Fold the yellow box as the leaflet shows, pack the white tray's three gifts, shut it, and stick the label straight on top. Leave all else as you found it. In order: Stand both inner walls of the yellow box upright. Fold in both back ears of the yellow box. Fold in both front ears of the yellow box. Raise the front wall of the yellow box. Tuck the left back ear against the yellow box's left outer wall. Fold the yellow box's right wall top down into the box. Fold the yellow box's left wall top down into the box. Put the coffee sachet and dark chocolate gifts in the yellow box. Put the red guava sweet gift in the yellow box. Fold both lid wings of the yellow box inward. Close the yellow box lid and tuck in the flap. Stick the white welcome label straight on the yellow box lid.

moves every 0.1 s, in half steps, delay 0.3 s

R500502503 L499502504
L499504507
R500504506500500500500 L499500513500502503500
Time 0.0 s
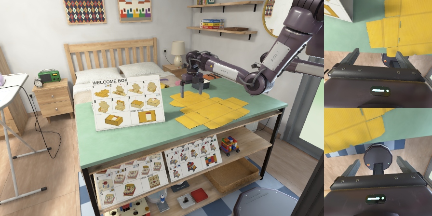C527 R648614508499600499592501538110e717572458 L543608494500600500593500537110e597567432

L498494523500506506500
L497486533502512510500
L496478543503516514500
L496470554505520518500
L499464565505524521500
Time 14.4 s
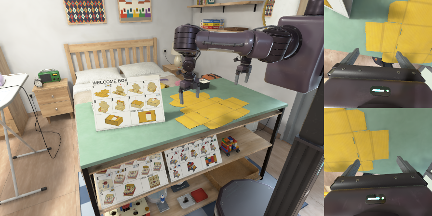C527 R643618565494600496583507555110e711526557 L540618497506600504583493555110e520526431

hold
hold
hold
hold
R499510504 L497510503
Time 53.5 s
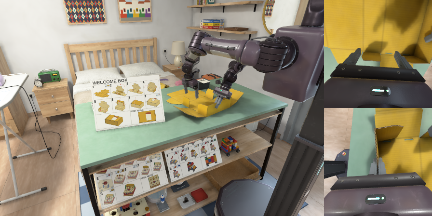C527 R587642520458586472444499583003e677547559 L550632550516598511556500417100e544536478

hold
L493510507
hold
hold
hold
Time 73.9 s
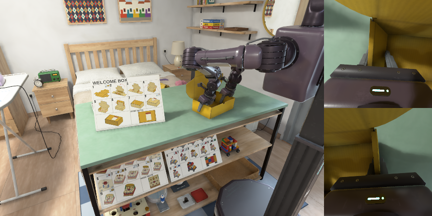C527 R610651559479593530581500559009e683549560 L565648526478593530581500559041e532550463

L483504495499500499490
L483504495497500503490
L486504498497500503490
L489504500497498503490
L492506500497498503490
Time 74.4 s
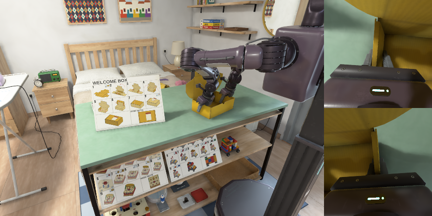C527 R609651559478593529581501559009e683549560 L563649524479593531581498558027e530550459

L493506502499500501490
L493506502499500501490
L496506502497500503491
L496506502497500503491
L497506503499500501492
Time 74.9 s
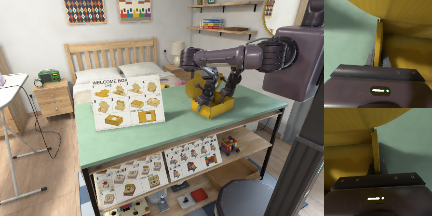C527 R609651559478593529581500559009e683549560 L562648524479593531581498559018e529550458

L497508503499500501493
L499508504497498503493
L499506504497498503494
L499506504499500501494
L500506506500500500495
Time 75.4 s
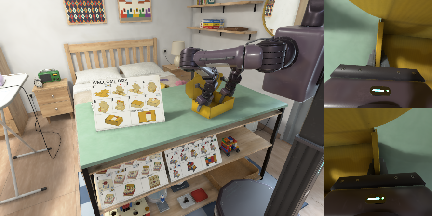C527 R609651559478593530581500559009e683549560 L561648523479593531581499558013e529550457

L500506506500500500495
L500506506500500500495
L500508506500498500497
L500512506
L500518506
L500524506
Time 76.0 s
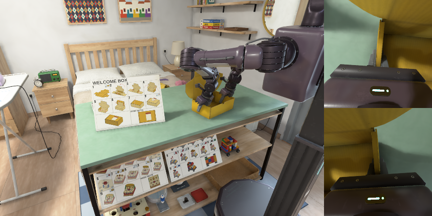C527 R609651559478593530581500559009e683549560 L561648523478593530581500558009e529550458

L502530504500500500506
L502534504
L502534504
L502534504
L502536504
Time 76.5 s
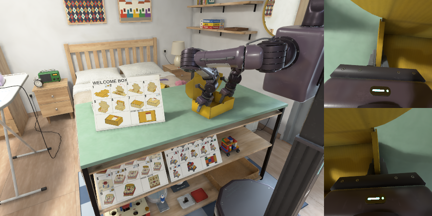C527 R609651559478593530581500559009e683549560 L561649523477592531581501558010e530551458

L500536506
hold
hold
hold
hold
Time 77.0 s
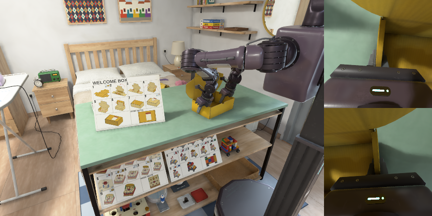C527 R609651559478593530581500559009e683549560 L561651523478593529581501559010e530551459

R499520504501500501521 L500532506503500500520
R499526504 L500530506e497500492
R500530506
R502532504 L500532506
hold
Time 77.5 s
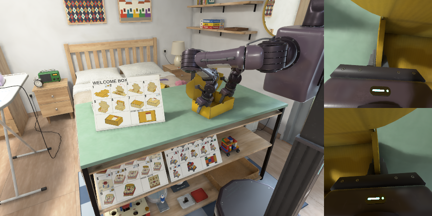C527 R609651559478593530581500558009e683549560 L561651523478593530581500559010e530551459

R502528504 L500530506
R503516506503498500500 L497518506
R503500506503498500500e517480502 L499502504
R506470500500500497500 L501474499499498501500
R511438488494500495500 L508446491493498496500
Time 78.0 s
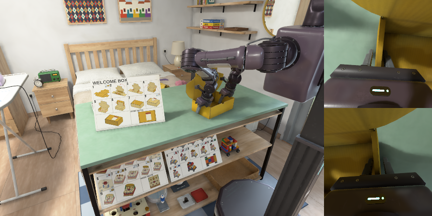C527 R609651559478593529581501558030e683549560 L561651523480593530581499558030e530551459

R516416477488500492500 L512422481489500495500e487448485
R519412465487496488540 L513414471487500491540e484440476
R521430440487482485540 L501426455490502488540
R523456417488466486540e511462500 L488444434494504486540
R522472403490458488540e501466499 L480456419501504484540
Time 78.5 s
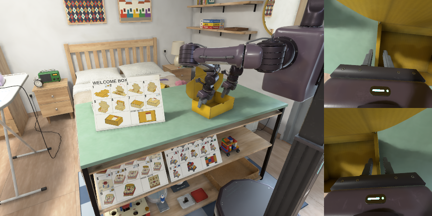C527 R612636555483596523581501559030e686542560 L564636520483596524581500558030e528545457

R524478396493456488539 L479464414504504484537
R525482400493458488500e479476496 L482472417501504484500
R521484410491460489500e470454494 L484472427501502487500
R519490430493468490500e464458491 L487480444501502490500
R515494451494478492500e471476492 L490486464500502492500
